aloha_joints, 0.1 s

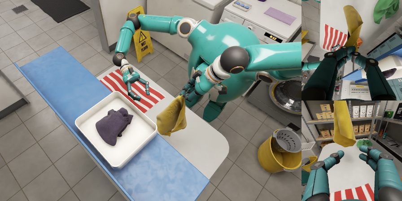R joints 48 80 -39 107 158 -41 6, 474 -154 1038, 20 96 -22, 98 -20 1, 37, tips 0 -28 145, 12 26 146, -12 26 147. L joints 165 58 -128 94 -26 62 66, 458 59 1237, 17 -37 -91, 91 41 1, 0, tips 0 -4 143, 12 2 144, -12 -3 147. Torso joints 460. Base. Camera 845 239 1809, -41 -37 -83, -70 72 2
[2.873, 1.011, -2.231, 1.640, -0.456, 1.086, 1.154, 0.00, 0.000, -0.004, 0.143, 0.012, 0.002, 0.144, -0.012, -0.003, 0.147, 0.842, 1.390, -0.689, 1.872, 2.759, -0.717, 0.112, 0.29, 0.000, -0.028, 0.145, 0.012, 0.026, 0.146, -0.012, 0.026, 0.147, 0.460, 0.000, 0.000, 0.000]

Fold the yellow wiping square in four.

[2.836, 1.019, -2.184, 1.625, -0.490, 1.113, 1.260, 0.00, 0.000, -0.028, 0.125, 0.012, 0.020, 0.133, -0.012, 0.023, 0.131, 0.841, 1.387, -0.692, 1.868, 2.757, -0.719, 0.112, 0.29, 0.000, -0.028, 0.145, 0.012, 0.026, 0.146, -0.012, 0.027, 0.146, 0.461, 0.000, 0.000, 0.000]
